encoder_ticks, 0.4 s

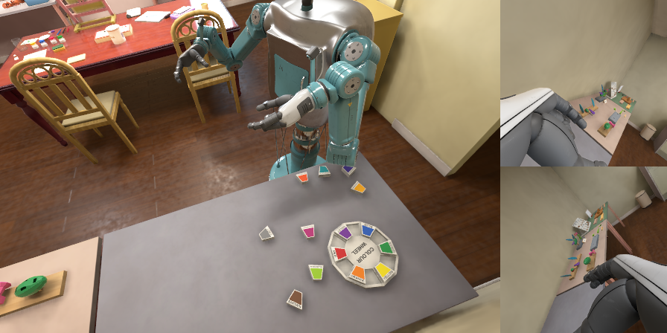R joints 22 38 4 139 56 -65 100, 465 -175 406, 32 94 -14, 92 -34 -20, 96, tips 15 -12 123, 21 106 124, 4 106 125. L joints 43 25 17 137 46 -100 82, 481 262 470, 54 -76 -37, -82 -57 -2, 35, tips 15 -12 124, 16 -81 125, 6 -43 74. Torso joints 332. Base. Camera 733 652 867, -29 -54 -79, -80 59 -11
2294,2475,2099,3630,2681,1310,3187,96,15,-12,123,21,106,124,4,106,125,2533,2337,2243,3606,2576,913,2981,35,15,-12,124,16,-81,125,6,-43,74,332,0,0,2048

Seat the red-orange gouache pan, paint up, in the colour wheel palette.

2293,2474,2098,3630,2680,1310,3187,96,15,-12,123,21,106,124,4,106,125,2478,2432,2268,3540,2783,932,2840,39,15,-9,124,16,-84,125,6,-44,75,332,0,0,2048
